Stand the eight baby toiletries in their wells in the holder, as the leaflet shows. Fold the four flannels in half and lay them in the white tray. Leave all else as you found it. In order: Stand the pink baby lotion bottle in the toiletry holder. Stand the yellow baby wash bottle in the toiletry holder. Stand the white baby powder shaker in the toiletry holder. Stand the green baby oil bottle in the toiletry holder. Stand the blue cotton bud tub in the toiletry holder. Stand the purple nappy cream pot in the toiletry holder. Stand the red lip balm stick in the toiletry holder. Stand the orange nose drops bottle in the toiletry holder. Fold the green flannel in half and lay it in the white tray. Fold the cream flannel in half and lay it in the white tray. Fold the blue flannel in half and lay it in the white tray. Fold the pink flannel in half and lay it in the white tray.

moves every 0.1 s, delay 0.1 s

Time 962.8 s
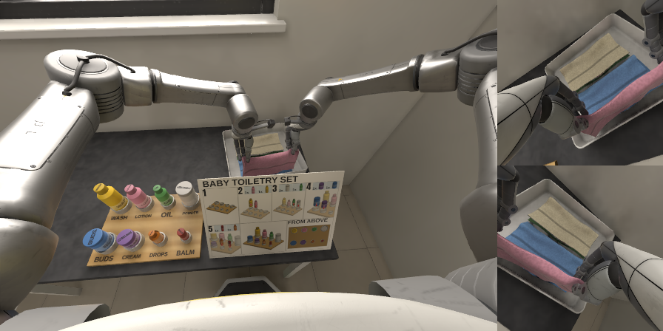C552 R545634374507593463481537591003t518544633i524563635m507563634r489560632e605531325 L499634364508593463519463409002t517457633i525439635m507437635r489444632e424542329 E496552

Rt501513495 Lt501485494
Rt501513495 Lt501485494
Rt501513495 Lt501485494
Rt501513495 Lt501485494
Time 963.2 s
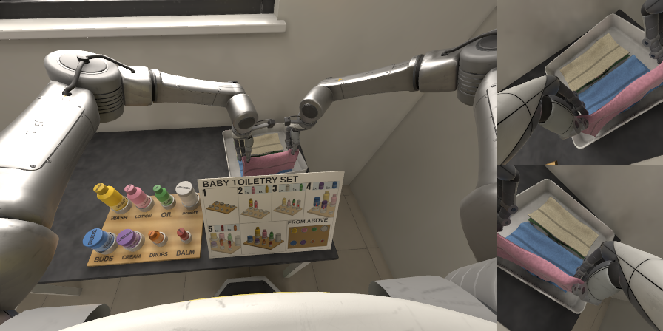C552 R545634374507593463481537591003t518544633i524563635m507563634r489560632e605531325 L499634364508593463519463409002t517457633i525439635m507437635r489444632e425542329 E496552

Rt501513495 L499499498t501485494
R499500497t501513495 L499501497t501485494
R500502496499500499500t501513495 L499502497499500500500t501485494
R500504496t501513495 L500504496t501485494
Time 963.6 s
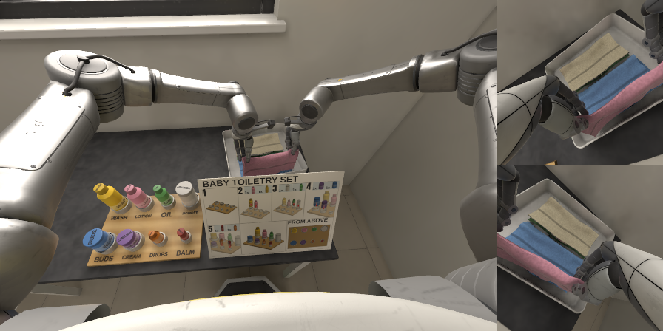C552 R545635373508592462482538591003t518544633i524563635m507563634r489560632e605531325 L499635364508592463519462410002t517457633i525439635m507437635r489444632e425543329 E496552

R499505498499500500500t501513495 L500505497499501500500t501485494
R499506500t501513495 L499506500t501485494
R498507503t501513495 L498507504t501485494
R498507505t501513495 L498507505t501485494
